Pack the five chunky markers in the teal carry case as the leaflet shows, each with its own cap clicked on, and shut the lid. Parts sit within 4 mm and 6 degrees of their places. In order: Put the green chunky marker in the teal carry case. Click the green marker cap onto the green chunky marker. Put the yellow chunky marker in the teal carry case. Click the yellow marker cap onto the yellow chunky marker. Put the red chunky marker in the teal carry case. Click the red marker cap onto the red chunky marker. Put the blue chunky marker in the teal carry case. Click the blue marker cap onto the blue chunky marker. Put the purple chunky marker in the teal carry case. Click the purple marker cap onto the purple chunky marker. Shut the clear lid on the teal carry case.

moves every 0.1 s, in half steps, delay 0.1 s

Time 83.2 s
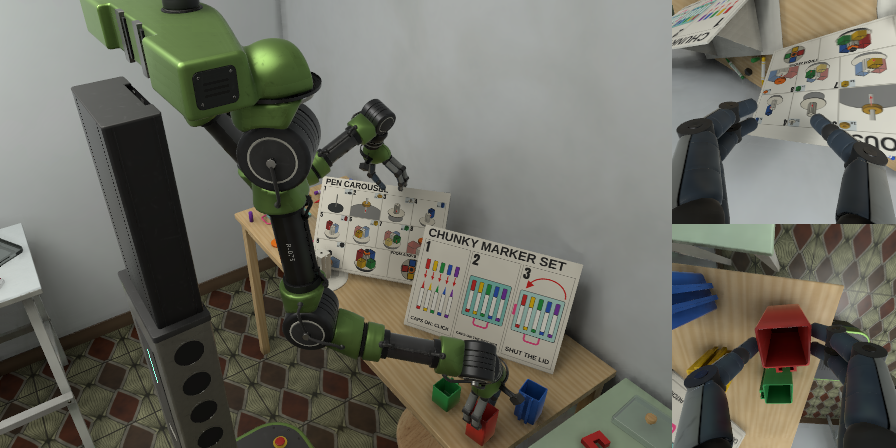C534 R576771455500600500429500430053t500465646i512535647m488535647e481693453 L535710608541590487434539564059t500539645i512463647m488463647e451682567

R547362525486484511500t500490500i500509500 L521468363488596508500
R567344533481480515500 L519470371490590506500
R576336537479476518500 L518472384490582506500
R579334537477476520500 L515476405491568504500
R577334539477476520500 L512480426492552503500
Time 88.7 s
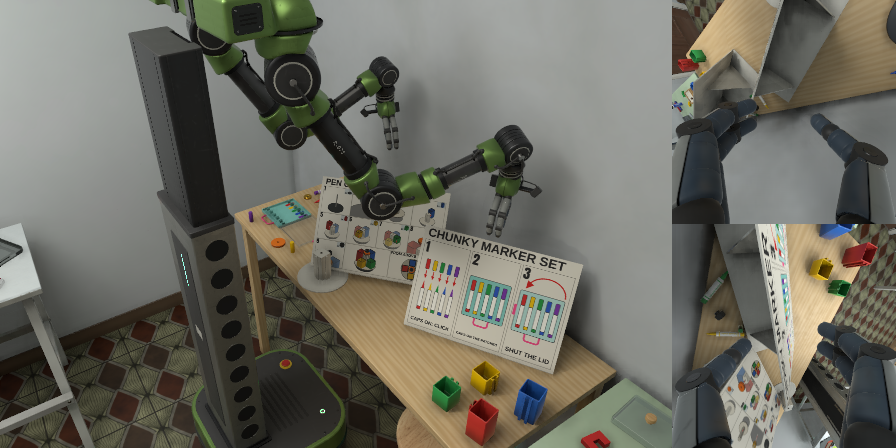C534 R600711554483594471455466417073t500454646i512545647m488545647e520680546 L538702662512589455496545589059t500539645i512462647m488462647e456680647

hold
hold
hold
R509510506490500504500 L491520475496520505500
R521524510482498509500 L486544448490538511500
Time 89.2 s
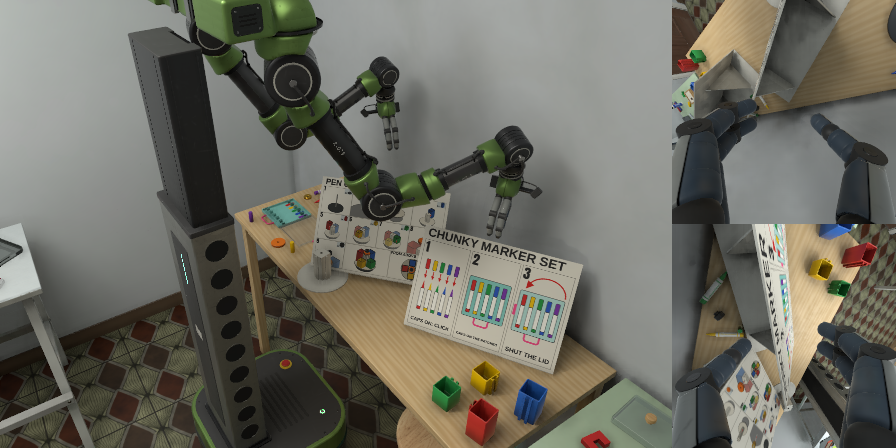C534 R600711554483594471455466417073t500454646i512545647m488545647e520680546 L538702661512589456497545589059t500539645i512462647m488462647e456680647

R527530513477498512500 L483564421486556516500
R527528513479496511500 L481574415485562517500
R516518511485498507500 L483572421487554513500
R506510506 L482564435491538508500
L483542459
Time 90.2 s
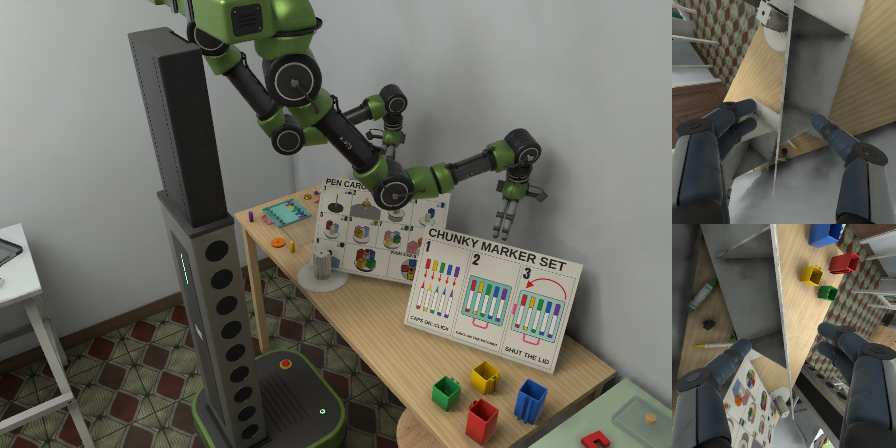C534 R605717556477588459459453422073t500454646i512545647m488545647e527675550 L533719643483584448526555580059t500539645i512462647m488462647e455681641

R492518491t500504500i500496500m500496500 L495518489500502500500t500496500i500504500m500504500
R485538481500498500500t500512500i500489500m500488500 L491538475t500488500i500512500m500512500
R480554472i500489500 L486552464t500488500i500512500m500512500
R482556471t500512500i500488500m500488500 L488554463t500493500i500507500m500507500
R485546476t500512500i500488500m500488500 L488546470t500492498i500506499m500506499
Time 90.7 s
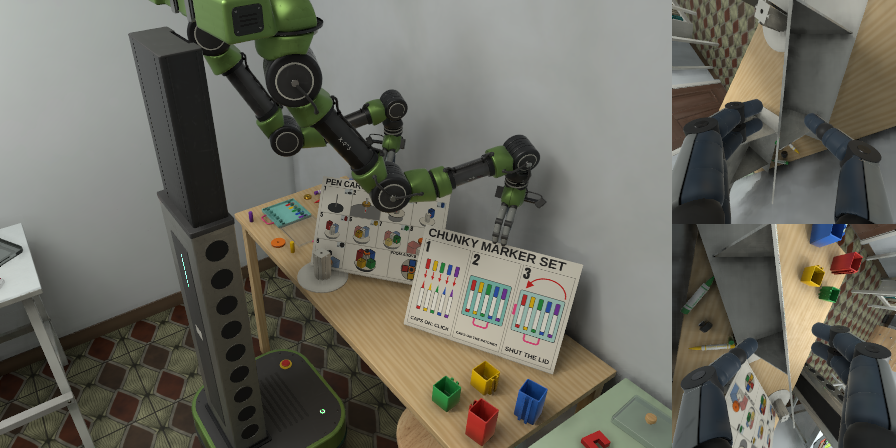C534 R604721554477588459459453422056t500463646i512536647m488536647e525676549 L533723640482584448526555579042t500530646i512471647m488471647e454682640

R489536483499500498500t500503499i500498499m500498499 L490534478t500497500i500503500m500503500
R492520491t500506499i500495499m500495499 L494520487t500492498i500506499m500506499
Rt500501500i500498500m500498500 Lt500485495i500513497m500513497
Rt500505500i500496500m500496500 Lt500498500i500502500m500502500
Rt500502500 Lt500506502i500497501m500497501
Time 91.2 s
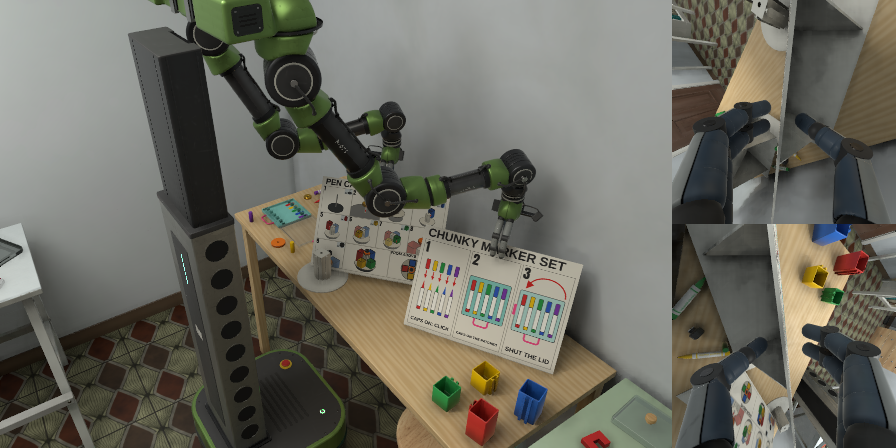C534 R602728550477588458459452422036t500474645i512527646m488527646e522678548 L532730636482584449527555579021t500518643i512480645m488480645e452683638

Rt500502500
Rt500506499i500495499m500495499
Rt500502500i500498500m500499500 Lt500497501i500504501m500504501
Rt500502500i500497500m500498500 Li500504500m500504500
Rt500503501i500496501m500496501 Lt500496500i500505500m500505500
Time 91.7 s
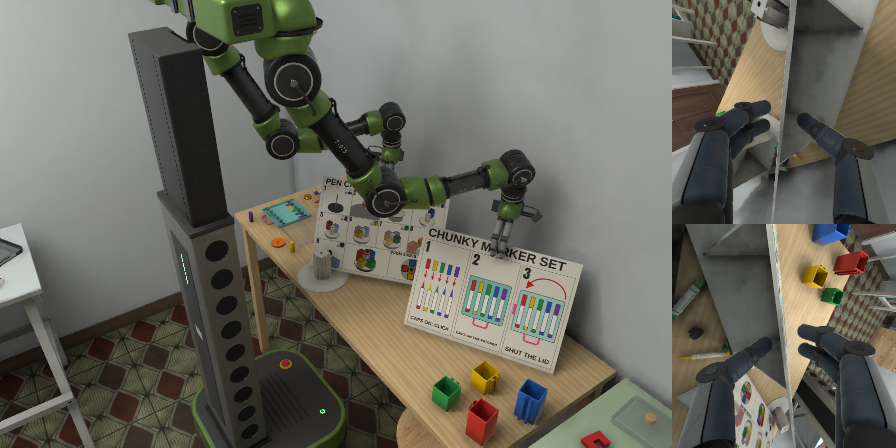C534 R602729550478588458459453422027t500478645i512523646m488523646e522678548 L532730635482584448527555579029t500523645i512478646m488478646e452683638

Lt500495500i500506500m500506500
Rt500504500i500495500m500495500 Lt500495500
Rt500505500i500494500m500494500 Lt500495500i500505500m500505500
Rt500505500i500494500m500494500 Lt500495500i500506500m500506500
Rt500505500i500494500m500495500 Lt500495500i500506500m500506500
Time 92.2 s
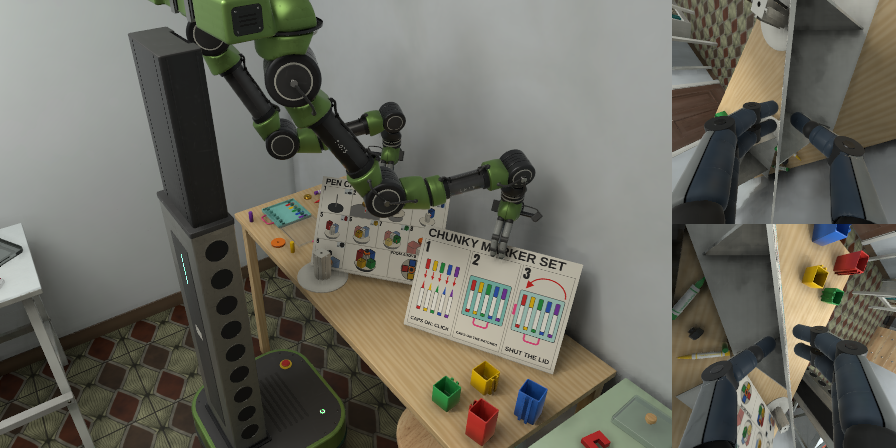C534 R602729550477588458459452422017t500483646i512517647m488517647e522678548 L532730636482584448527555579012t500515646i512486647m488486647e452683638

Rt500505500i500494500m500494500 Lt500495500i500506500m500506500
Rt500505500i500494500m500494500 Lt500495500i500503500m500503500
Rt500505500i500494500m500494500 Lt500495500i500500499m500500499
Rt500503500i500494500m500494500 Lt500496498i500505498m500505498
Rt500505497i500495498m500496498 Lt500488494i500512495m500512495
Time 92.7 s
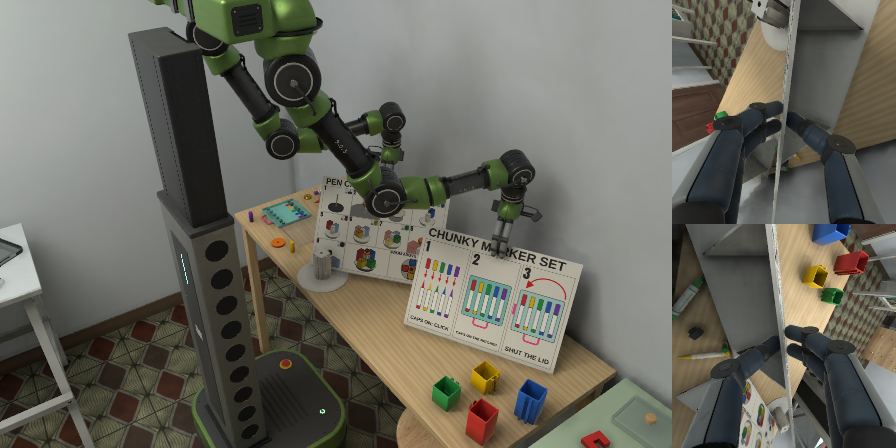C534 R602729550477588458459453422001t500490646i512509647m488509647e522678548 L532730635482584448527555579001t500508646i512490647m488490647e452683638

Rt500514493i500489494m500490495 Lt500482488i500519491m500519491
Rt500521488i500484491m500485492 Lt500480488i500518491m500519491
Rt500522488i500483491m500484492 Li500518491
Rt500522488m500484492
Rt500521488
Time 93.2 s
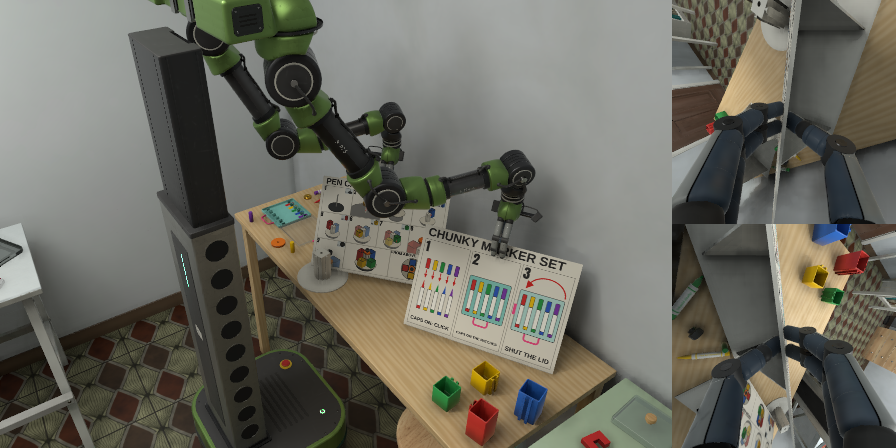C534 R602729550477588458459452422000t500492645i512506646m488507646e522678548 L532730635482584448527555579000t500507644i512493646m488493646e452683638

Ri500483491
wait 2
R497496499
R494496494 L496498500
R492496491 L496496500502500499500
R490496488
R490496485 L496496500
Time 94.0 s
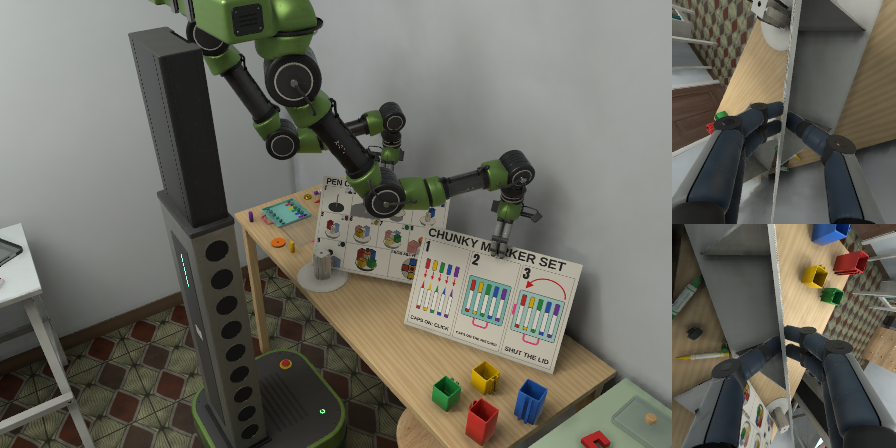C534 R602729549478588458459453422000t500492644i512507646m488507646e521678547 L532730635482584449527554580000t500507644i512493646m488493646e451683638

R489496483 L496494500
R489496483
R489496483 L497494502503500501500
R491496482
R491496482 L495494503
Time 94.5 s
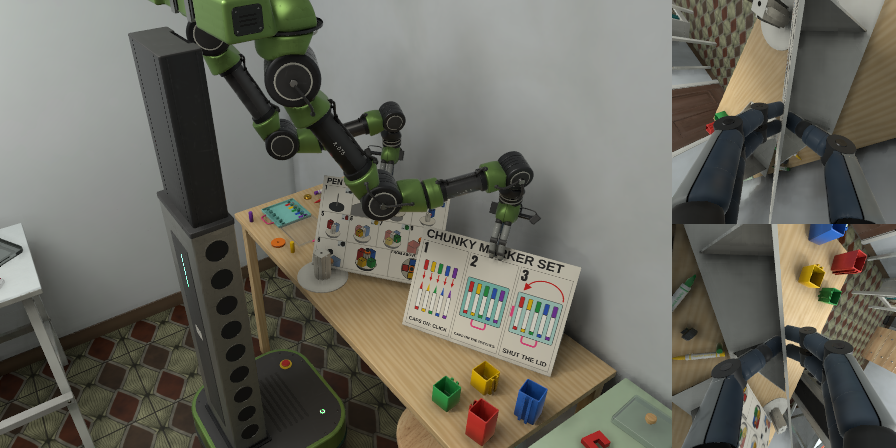C534 R600728547477588458459453422000t500492644i512507646m488506646e520680546 L532729635482584449527554580000t500507644i512493646m488492647e451684638

R491496482 L494494502
R499498503 L496498500500500500500
L495500503
hold
hold
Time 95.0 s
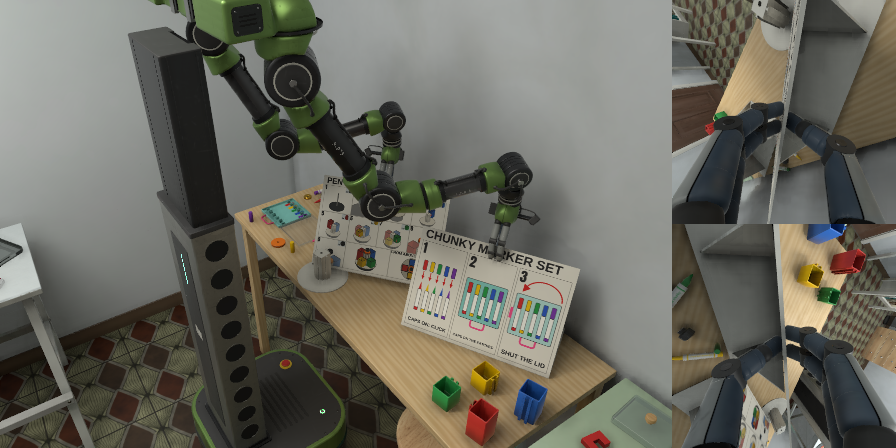C534 R600728546477588458459453422000t500493644i512507646m488506646e519680546 L532729635482584450527554580000t500507644i512493646m488492647e452684638

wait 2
R500496496t500524486i500479488m500481490 Lt500477486i500520490m500522488
R499494498t500525485i500478488m500480489 L496494500503500501500t500476485i500521489m500523487
R497492499499500498500 L497492499
R497492502496500498500 L501490497504500502500
R493490504 L501490497
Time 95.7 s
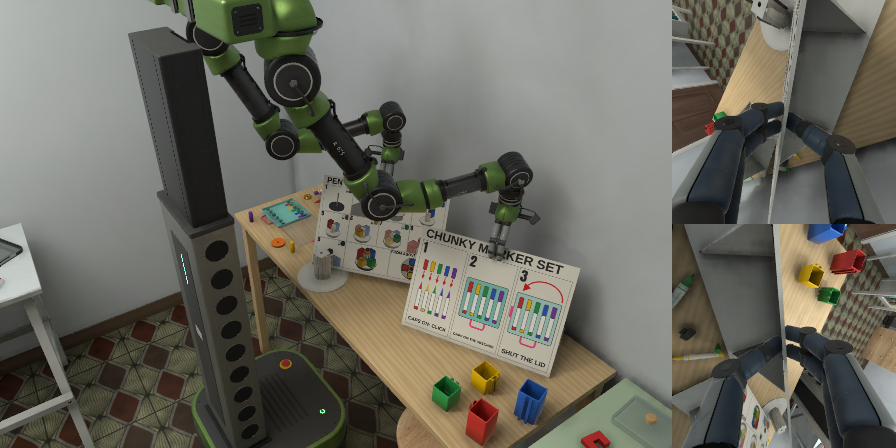C534 R600728547477588458459452422000t500493644i512507646m488506646e519680546 L532729635482585450527553580000t500507644i512493646m488492646e452683638

R493490507496500498500 L502490496504500502500i500521489m500523487
R491490508498500497500 L503488493
R491490508498500497500 L505488492503500501500
R490490511 L505488490503498501500
R489490512497500499500 L507488488503498501500
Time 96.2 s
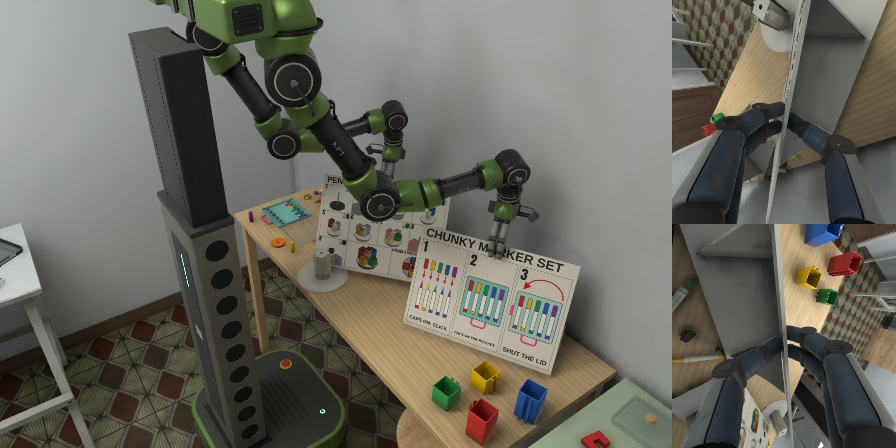C534 R600727547479587456458451423000t500493644i512507646m488506646e518680547 L532728635480585452526552582000t500507644i512494646m488493646e453683637

R488492515497500499500i500477487 L507488488503500501500
R486492516497500499500 L509488487503500501500i500518491m500522489
R496498500500500500500t500525484i500478488 L496500500500500500500t500473484i500519489m500521489
L497504499
hold
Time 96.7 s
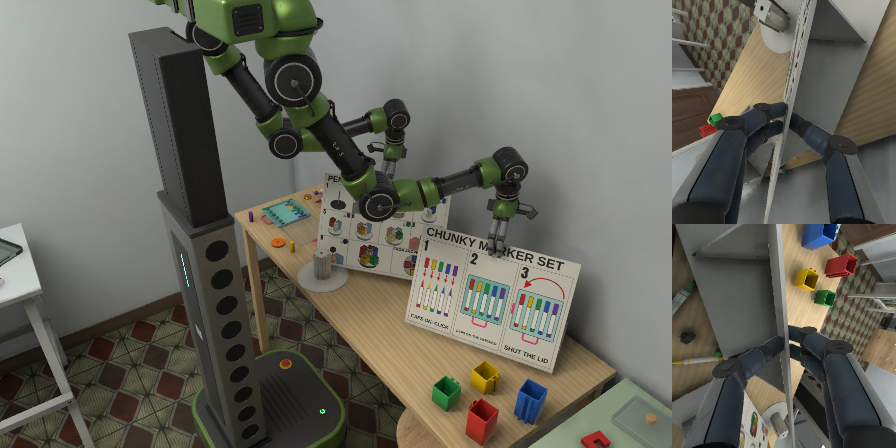C534 R599726547480587454457450424000t500493644i512507647m488507646e517681547 L533726634479586454525550583000t500509644i512496645m488494646e454682637

L497500499500500500500
L497498499
hold
L497498499
R494496502
R487496499500502500500 L497500502500502500500
R479496497500504500500 L494500506500504500500
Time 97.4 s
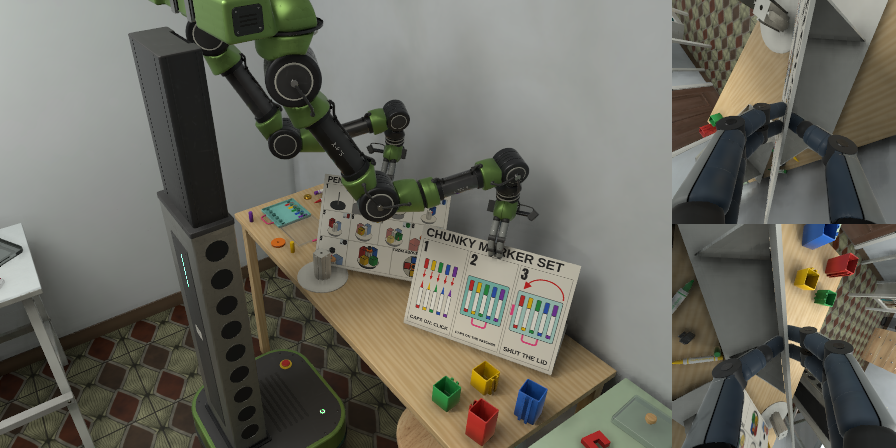C534 R599727547480587455457451424000t500494644i512507647m488507646e518681547 L533727634479586453525551583000t500508644i512495645m488494646e454682637

R468496494500508500500 L491498508502508499500
R460496493502510499500 L490498511502510499500
R456496490500510500500 L489498512500510500500
R456494490500510500500 L491498513500510500500
R457496492500510500500 L491498513500510500500
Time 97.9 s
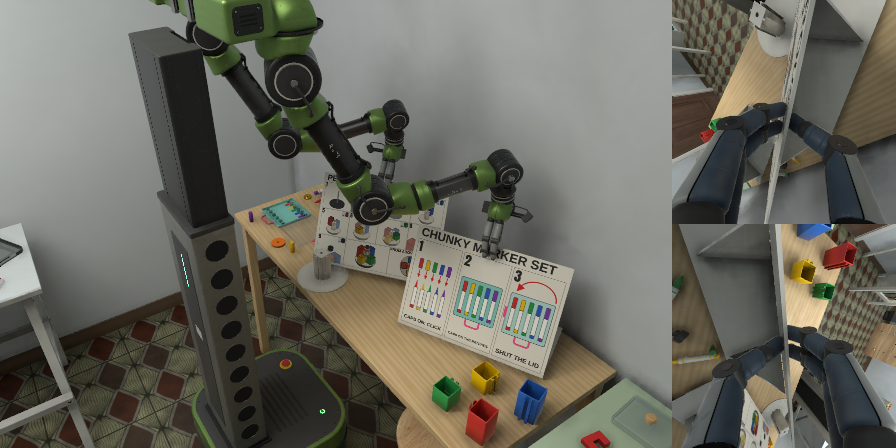C534 R594727546478587456454451426000t500494644i512507647m488507646e513683546 L532727636477586455529550582000t500508644i512495645m488494646e454683637

R465496494500508500500 L492498510500508500500
R472496497500508500500 L493498507500506500500
R482496497
L497498502
hold
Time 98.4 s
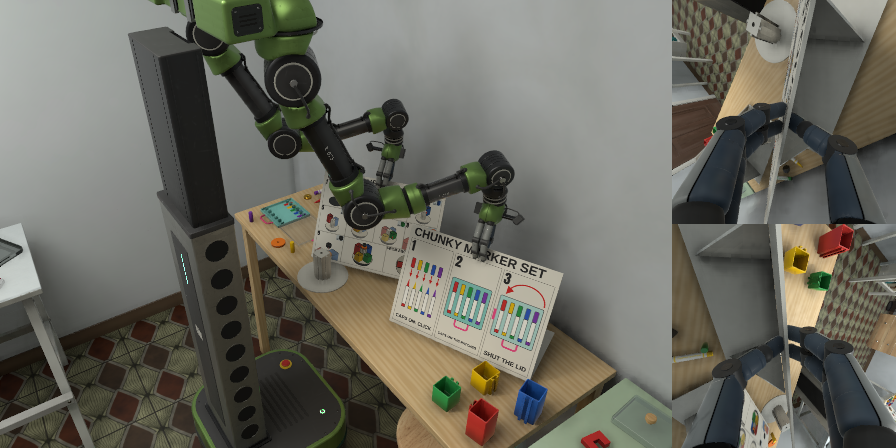C534 R588726544475587457450451429000t500494644i512507647m488507646e508685545 L530727637475586456533551580000t500508644i512496645m488494646e453683638

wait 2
L497496502
R499496498
L495496503
R500496496 L493498504
hold
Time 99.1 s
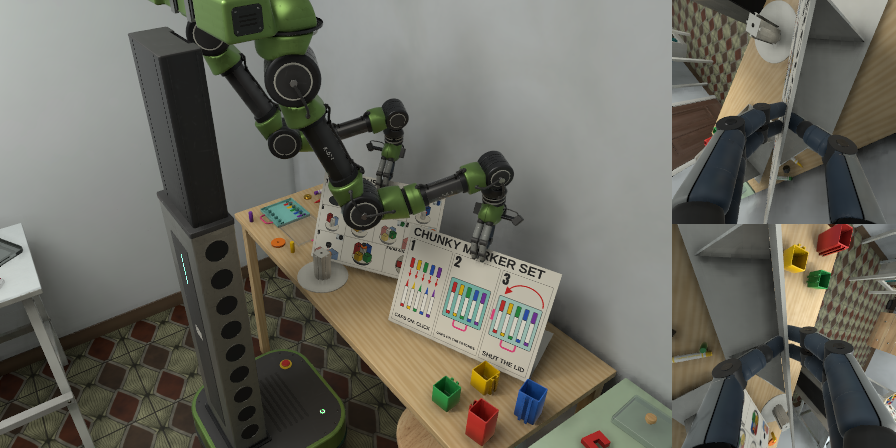C534 R588726544475587457450451429000t500494644i512507647m488507646e508685545 L531727638475586456533551580000t500508644i512495645m488494646e454683638

R500496496 Lt500474485i500520489m500522488
R500496496 L494498506
R501496494 L493498507
hold
hold
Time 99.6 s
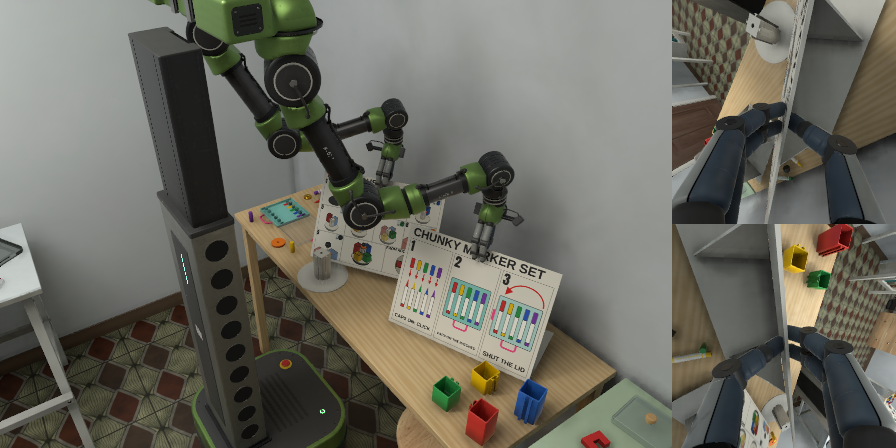C534 R588726544475587458450451429000t500494644i512507647m488507646e508685545 L530727638475586456533551580000t500508644i512495646m488493646e453683638

hold
hold
hold
hold
hold
hold
R500496496
L494498506
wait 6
Lt500475485m500523487
hold
L494498506
hold
hold
R500496496
hold
hold
hold
R501496494 L493498507
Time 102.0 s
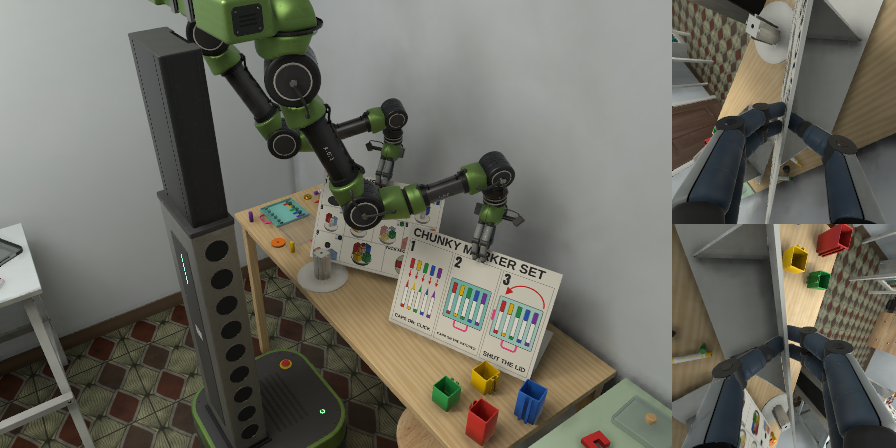C534 R588726543475587458450451429000t500494644i512507647m488507646e509685545 L530727638475586456533551579000t500508644i512495646m488493646e453683638

R503496493 L492498510
R504496491 L490498511
R504496491 L491498513
R505496490 L490498514
R504496488 L490498514
R504496488 L490498514
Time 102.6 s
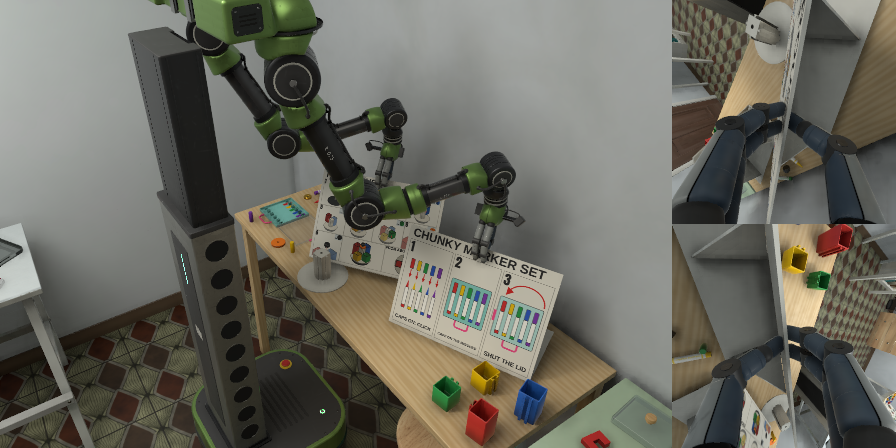C534 R589726543474587458450451429000t500493644i512507647m488507646e509685545 L530727639475586455533551579000t500508644i512495646m488493646e453683638

R504496488 L490498514503500501500
Lt500474484m500522488
hold
hold
hold
hold
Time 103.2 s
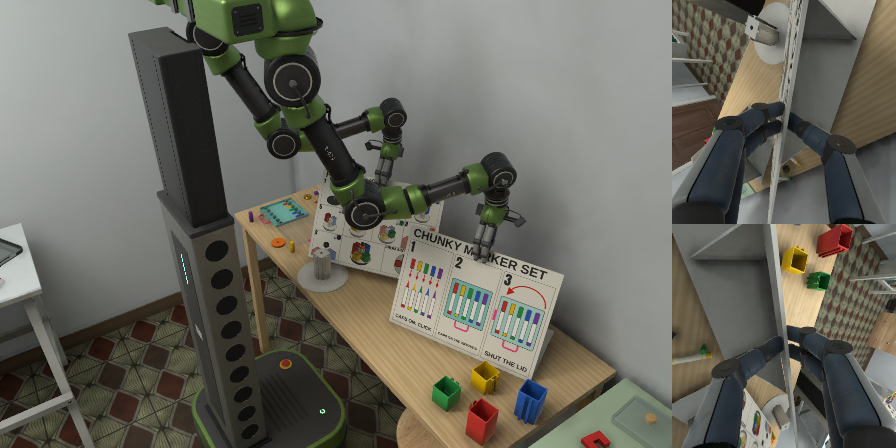C534 R589726543474587458450451429000t500493644i512507646m488507646e509685545 L530727639475586456533551579000t500507644i512494646m488493646e452683638

hold
hold
hold
L490498511
hold
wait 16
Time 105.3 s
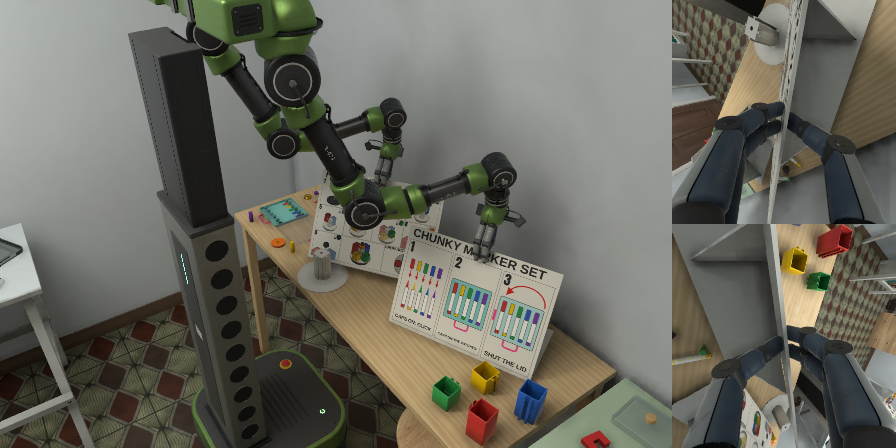C534 R589726542474587458450451429000t500493644i512507646m488507646e509685545 L529727639475586456533551580000t500507644i512493646m488492646e452683638

hold
hold
hold
hold
hold
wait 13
